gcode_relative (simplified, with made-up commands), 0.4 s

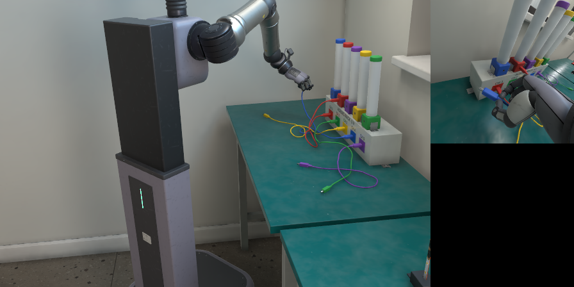R 601 -115 132, 49 -6 -87, -13 -99 0, 0, tips 15 30 90, 16 45 92, 5 38 53, -8 36 47. Base. Camera -905 -1135 653, 64 67 -38, 70 -71 -5

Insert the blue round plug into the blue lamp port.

G91 G1 X-28.8 Y-44.0 Z-9.6 A0.4 B1.5 C-25.3 S0.2
M100 (thumb) -0.4 -2.1 1.5
M100 (index) -0.6 1.2 1.5
